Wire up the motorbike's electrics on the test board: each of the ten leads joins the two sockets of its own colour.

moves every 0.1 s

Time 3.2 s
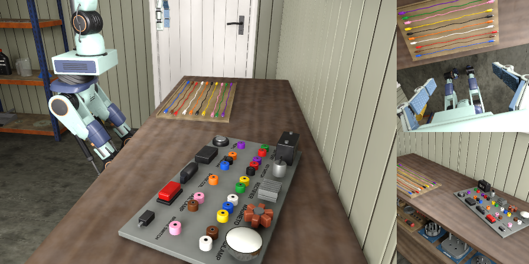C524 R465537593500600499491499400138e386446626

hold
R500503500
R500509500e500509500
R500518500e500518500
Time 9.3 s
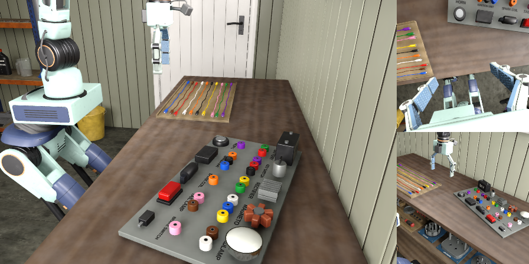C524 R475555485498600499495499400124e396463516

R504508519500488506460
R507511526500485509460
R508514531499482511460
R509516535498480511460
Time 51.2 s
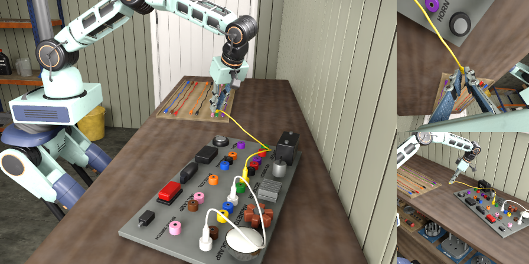C524 R518586490482590539410500457010e456504506

R501464460486490493500
R500474454486489492500
R499485450487490492500
R499493448487490492500e493492498
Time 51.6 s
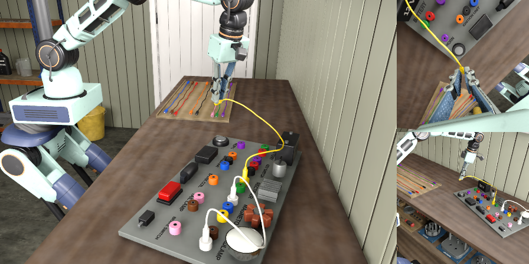C524 R518574471489598517417500444010e452498506

R499497446487490491500e492491498
R498498447488490490500e490489497
R497499446488491489500
R498499446488491489500
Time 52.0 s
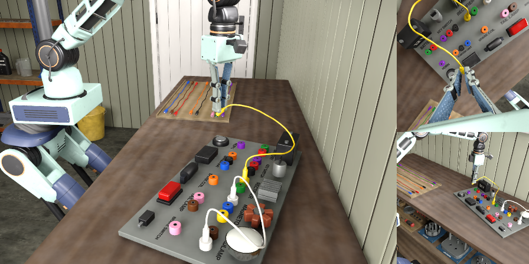C524 R517573447502600499427500432010e448494504

R498498447489490489500
R497499446489490489500
R497500446490491488500
R497500445490491487500
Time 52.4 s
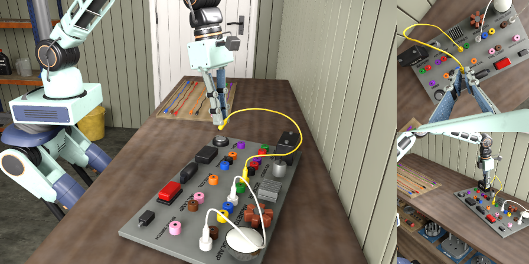C524 R516572423519597485438500422010e442491497

R496500445491490487500
R496500445491490486500
R496500444491491486500
R496504446492491486500
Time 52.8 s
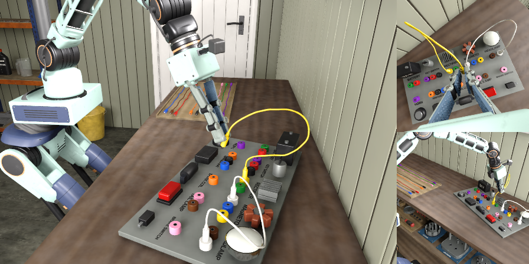C524 R514572399540589477450500413010e435490485

R496518453493490485500
R495531463494490485500
R496538478495493487500e480513466
R497538490496495491500e484513473
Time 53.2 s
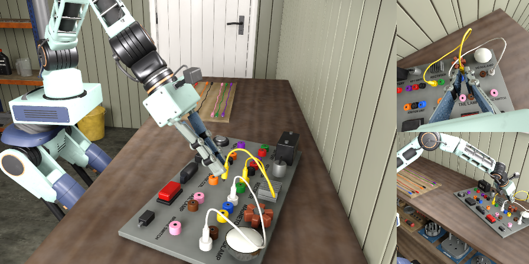C524 R512583383560577476463500407010e426495468

R499532497498497494500
R499522499499498497500
R500515501
R501510501
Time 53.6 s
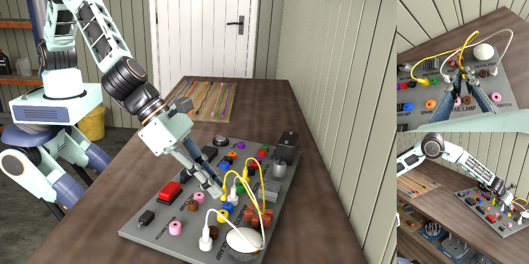C524 R511594382565573476466500406010e422500461

hold
R500502500
hold
hold
R500503499501500499500
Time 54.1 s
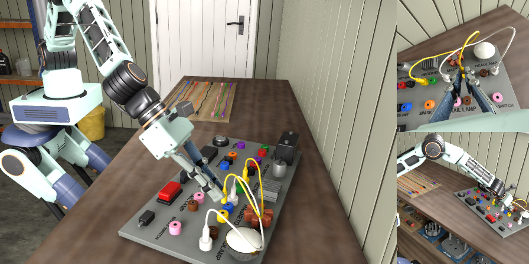C524 R511595382565573476466500406010e423500461

R500507499
R499510499500500499500
R499510499500500499500
R499511500501500500500
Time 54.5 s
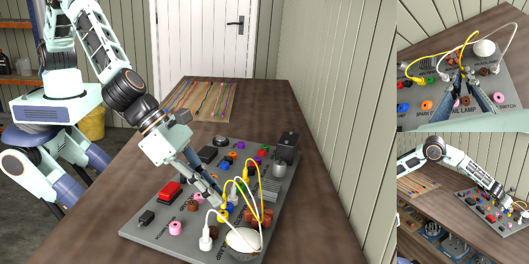C524 R511599382565572477466501406010e422502458

R500513501501500501500
R499514502501500502500
R499517503502500503500
R498519503
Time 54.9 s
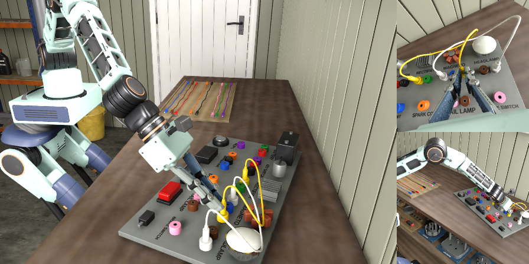C524 R511602382565572477466501406010e422504457

R498518504
R498519503
R498518503
R499514503
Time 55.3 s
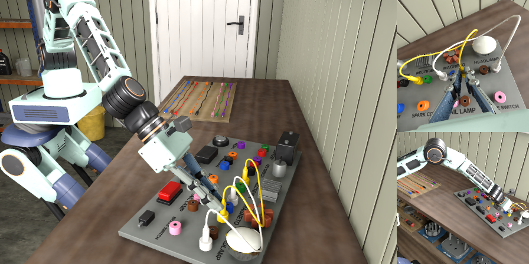C524 R511602382566572477465501406010e422505457

R499508502502500502500
R500503501501500501500
R500498500500500500500
R501497500
